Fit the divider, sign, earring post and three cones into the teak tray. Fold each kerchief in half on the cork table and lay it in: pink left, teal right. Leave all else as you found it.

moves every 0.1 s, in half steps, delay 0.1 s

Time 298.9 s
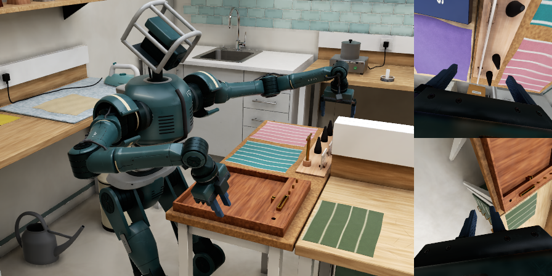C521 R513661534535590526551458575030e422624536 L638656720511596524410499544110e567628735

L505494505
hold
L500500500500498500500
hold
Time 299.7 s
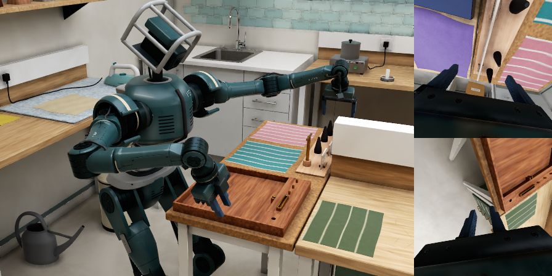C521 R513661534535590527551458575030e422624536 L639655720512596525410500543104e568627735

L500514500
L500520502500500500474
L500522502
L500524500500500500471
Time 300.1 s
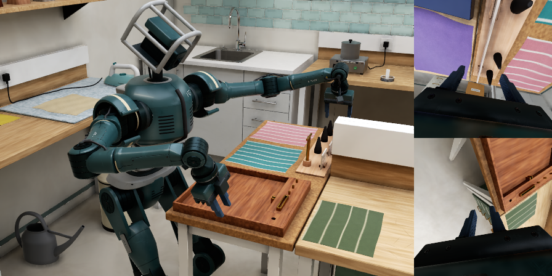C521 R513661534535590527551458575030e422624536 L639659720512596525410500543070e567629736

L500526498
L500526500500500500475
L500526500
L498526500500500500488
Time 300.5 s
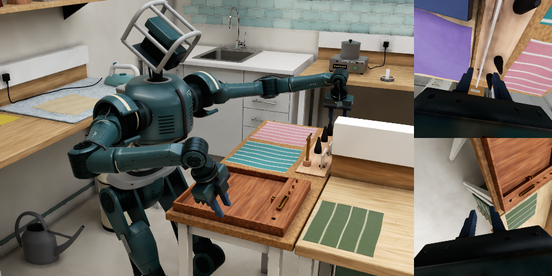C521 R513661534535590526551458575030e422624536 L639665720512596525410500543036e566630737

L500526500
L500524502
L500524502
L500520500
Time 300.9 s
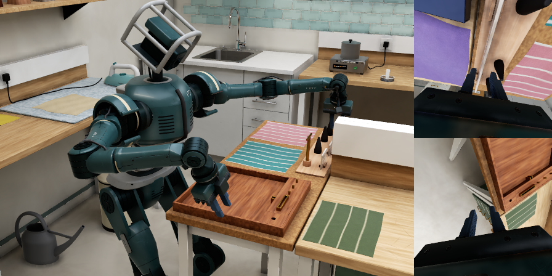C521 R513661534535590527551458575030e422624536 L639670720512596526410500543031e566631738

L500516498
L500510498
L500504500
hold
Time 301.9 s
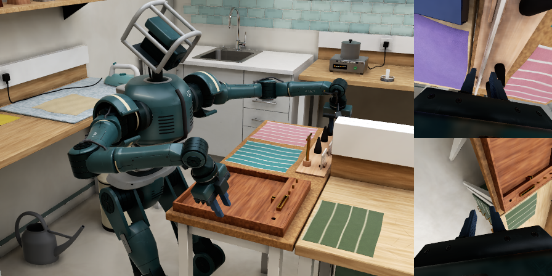C521 R513661534535590527551458575030e422624536 L639675720512596526410500543031e565633739

L501544502
L500534500
L500520500
L500508500
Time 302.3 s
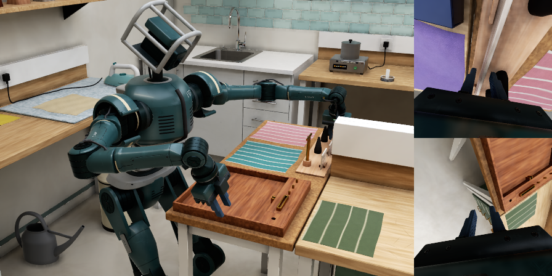C521 R513661534535590527551458575030e422624536 L639683721512596526410500543031e565635739

hold
L500500500
L500500500500500500469
hold
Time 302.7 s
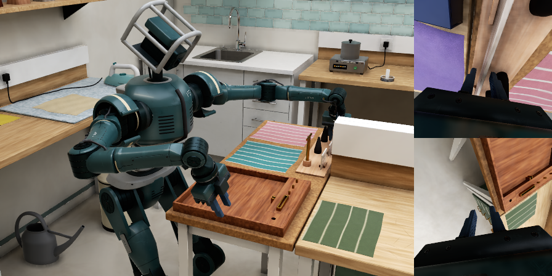C521 R513661534535590526551458575030e422624536 L639683721512596525410500543024e565635739

hold
hold
hold
hold
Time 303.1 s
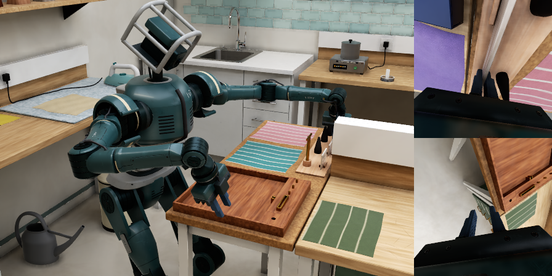C521 R513661534535590527551458575030e422624536 L639683721512596525410500543005e565635739

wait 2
L498490501
L498478500
L498452500
L498430500
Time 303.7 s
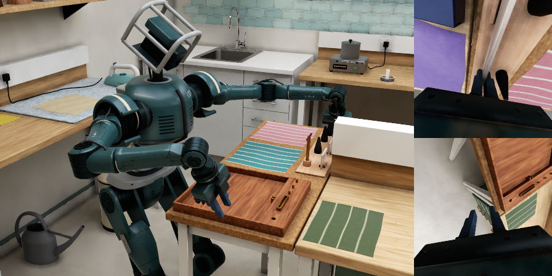C521 R513661534535590526551458575030e422624536 L639678721512596526410500543005e565633739

L488418497500502500500
L475420492500506500500
L453440483500510500500
L431462471500516500500
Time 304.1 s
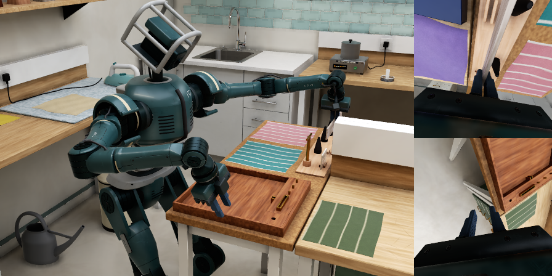C521 R513661534535590527551458575030e422624536 L633662719514596525412500547005e564629742

L415480462500520502500
L410488456500522502500
L409494450500524502500
L408494446500526502500
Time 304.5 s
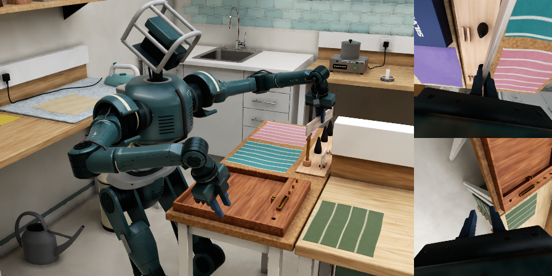C521 R513661534535590527551458575030e422624536 L615658710518596523420500561005e557627751

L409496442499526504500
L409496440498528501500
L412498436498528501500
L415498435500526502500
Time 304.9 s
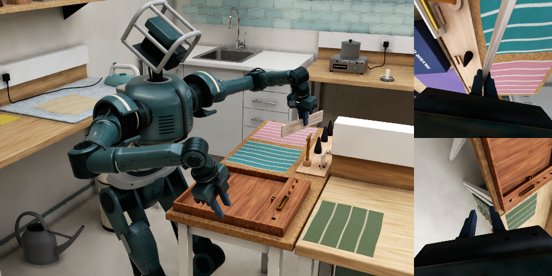C521 R513661534535590527551458575030e422624536 L595657697522596518434500576005e555626753

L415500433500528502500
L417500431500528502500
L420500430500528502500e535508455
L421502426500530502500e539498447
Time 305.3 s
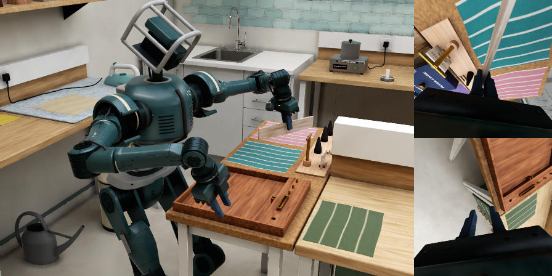C521 R513661534535590526551458575030e422624536 L577657683525596514452500587005e561628746

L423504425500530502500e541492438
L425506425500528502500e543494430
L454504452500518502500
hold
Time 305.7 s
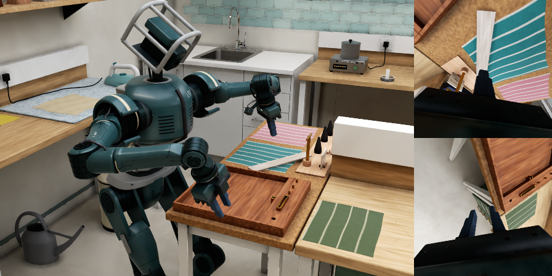C521 R513661534535590527551458575030e422624536 L563658669527596510469499595000e569627733

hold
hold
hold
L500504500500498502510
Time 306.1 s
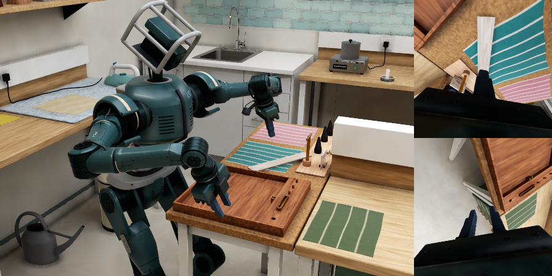C521 R513661534535590527551458575030e422624536 L563658669527596509469499595000e569627733

L498510500499498504522
L498518500497496505500e495498513
L496524499496492509528
L496526499495492511500
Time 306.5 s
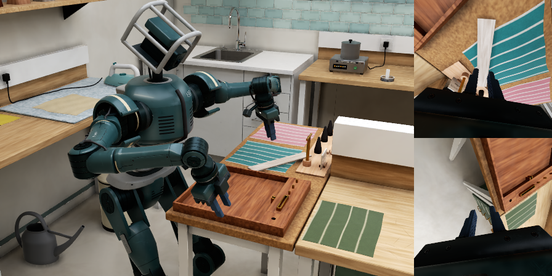C521 R513661534535590527551458575030e422624536 L563662669522597508466500594030e568627735

L496530499495492511527
L494532499495490511500
L494530499495490513517
L496530499495492513500
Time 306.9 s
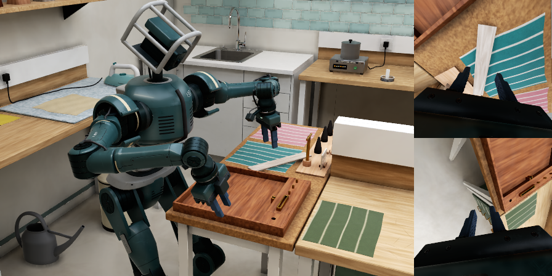C521 R513661534535590527551458575030e422624536 L562668668512599506460500591065e566629738

L496530499495492511500
L497528497495492511500
L497526497496492509500
L496518499496494507500
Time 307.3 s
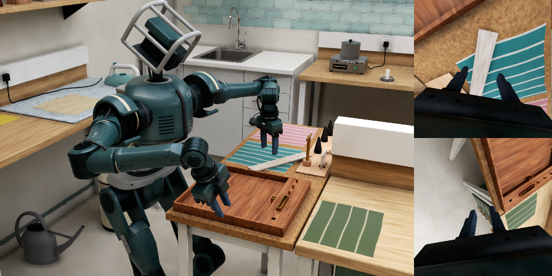C521 R513661534535590527551458575030e422624536 L561674668504600503454499589065e565630740

L498512500497496505500
hold
L500502500
hold
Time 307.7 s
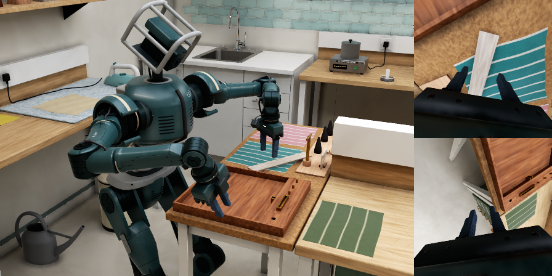C521 R513661534535590527551458575030e422624536 L561676668501600502453499588065e564631741

hold
L500510500
L502522500500500498500
L502538500
L504548501502500499500
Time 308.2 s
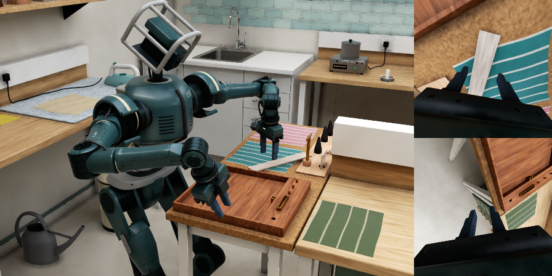C521 R513661534535590527551458575030e422624536 L561681668502600502453499588065e564632741

L502546500
L502536500
L500522500
L500512500
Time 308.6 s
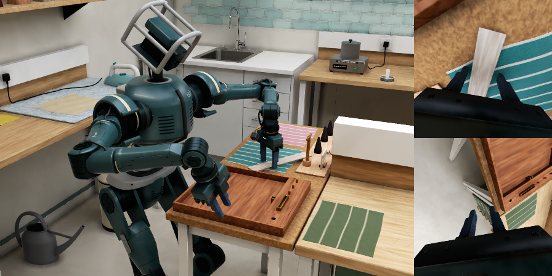C521 R513661534535590526551458575030e422624536 L561689668503600503453499588065e564634741

hold
L500504500500500500500
hold
hold
L500500500
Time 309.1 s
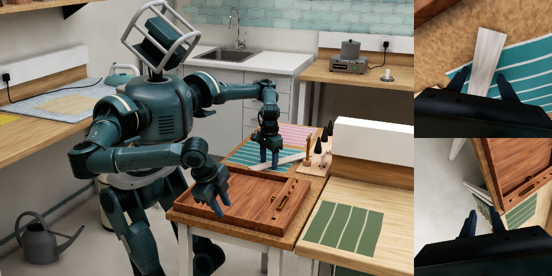C521 R513661534535590526551458575030e422624536 L561689668503600502453500588065e563634742

L500498500500500500460
L500498500500500500460
L500498500500500500460
L500498500502500500460
L500498500500500500490
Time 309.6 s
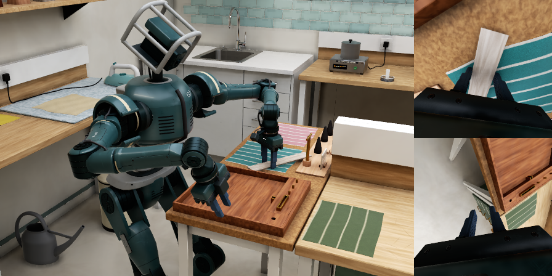C521 R513661534535590526551458575030e422624536 L561688668503600502453499588047e563634741

L500500500500500500490
L500500500500500500490
hold
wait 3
R509496512505498497500 L500492500
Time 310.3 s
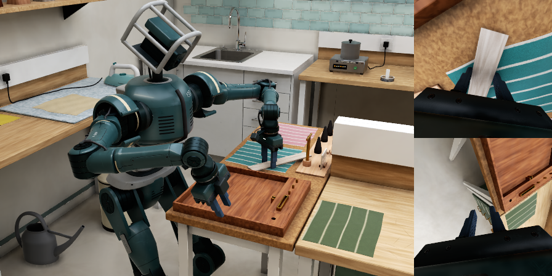C521 R513661534535590526551458575030e422624536 L561688668503600502453499588047e563634742

R520492527510496492500 L500482500
R534488547517492488500 L498462500
R545482562524490485500 L492446498
R553478572529488482500 L476438490498504500500
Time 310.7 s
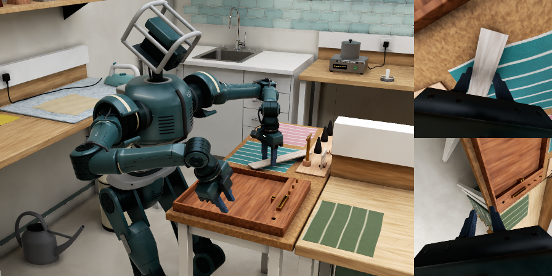C521 R518659541539584536544448573030e425627536 L561683668503600502453500588047e564632741

R556478577531488481500 L457440482494510499500
R558476577532486479500 L438450467490514500500e519488472
R556474577530486478500e540522505 L425462454487518501500
R553476574529488480500e537520507 L421468441485522501500
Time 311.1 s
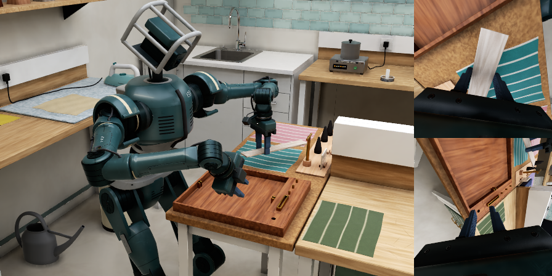C521 R531654558546567558528427562030e434632537 L550671662504600496460505591047e568630734

R548478569527490482500 L425470433484524500500
R537484552522492485500 L431472424482524500500
R525488533514494491500 L439472418482524500500
R511494515507498496500 L447472412482526500500
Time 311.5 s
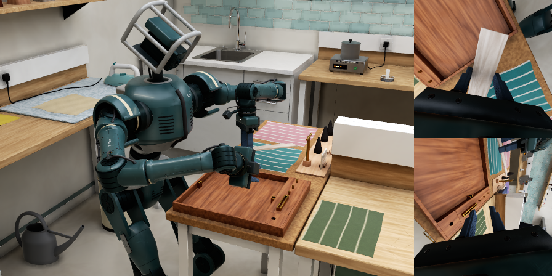C521 R540649571548550572515414549030e440636538 L535664647502599483477517596047e574630714

R503498505 L456474408480526499500
L463476403480526499500
L472476399480524499500
L483480395482524500500
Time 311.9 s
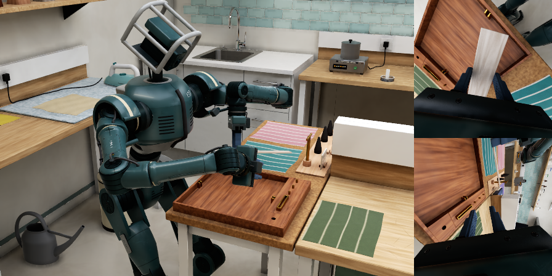C521 R541649572549548573513413548030e441637539 L525659627498595470495530595047e575630694

L492482395482524500500
L502486396482524500500
L509488399482522500500
L518490404484520500500
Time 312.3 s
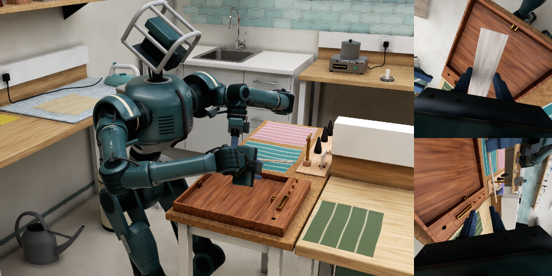C521 R541649572549548573513413548030e441637538 L524655604491591459512542590047e572631681

L526494416486516499500
L525498438490510498500
L519500461494506499500
L512500482
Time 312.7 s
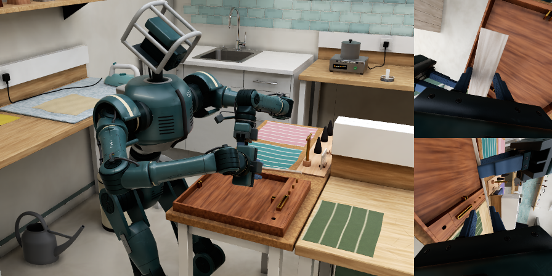C521 R541649572549548573513413548030e441637538 L528654588487587453522549584047e570633675

L505500495498502500500
hold
hold
R502502509
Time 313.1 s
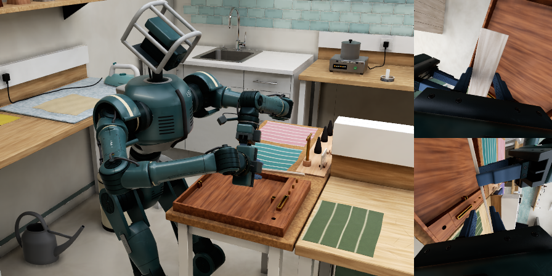C521 R541649572549548573513413548030e441637538 L529654587487587452523550583047e570633675

R506504520498500501500
R511510533495502503500
R513514542495502503500
R513520542
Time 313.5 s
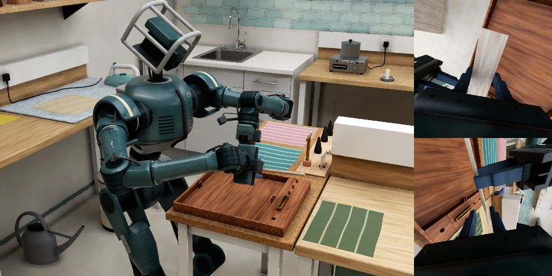C521 R542650577549550572515415550030e442637539 L529654587487587452523550583047e570633675

R510518535
R507514522
R503508513
hold
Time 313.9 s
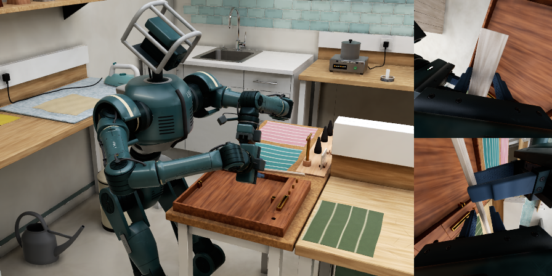C521 R544654583549551571515415550030e444638540 L529654587487587452523550584047e570633675

hold
R500500500498500500470
hold
hold
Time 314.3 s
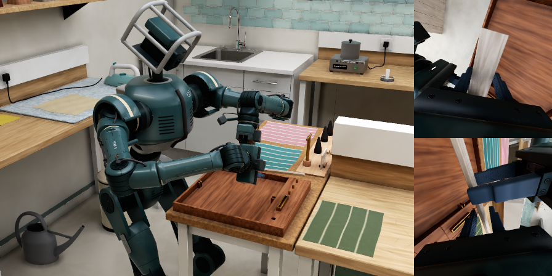C521 R544654584549551571515415551019e444638540 L529654587487587452523550584047e570633675

hold
hold
hold
hold
hold
